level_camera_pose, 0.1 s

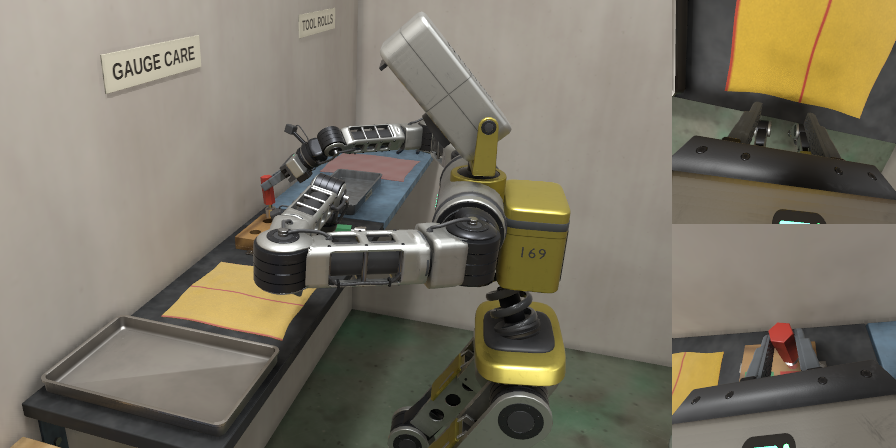R -173 548 1575, -79 59 15, 18 0 98, 30. L -61 615 1151, -23 97 8, 31 0 95, 60. Base. Camera 1553, 0 39 92, 100 -1 0
R457637644421559515518500598030 L485654538477597508531500595060 B500500500

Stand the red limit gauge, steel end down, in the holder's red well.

R456637645415551513516500599020
